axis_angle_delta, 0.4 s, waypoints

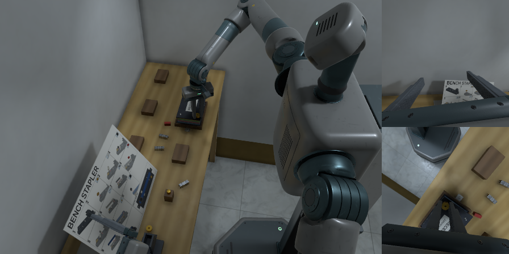R 367 -462 75, 0 0 -100, 95 30 0, 20. L 640 281 386, 82 -49 -30, -35 -83 43, 128. Base. Camera 369 611 1203, 2 -66 -75, -100 -2 -1

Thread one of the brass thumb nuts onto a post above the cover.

right position: 0.0 0.0 -0.2; rotation: 0.00 0.00 -1.00 47.6; gripper: 1.2
left position: 0.0 0.0 0.0
base: 0.0 0.0 0.0
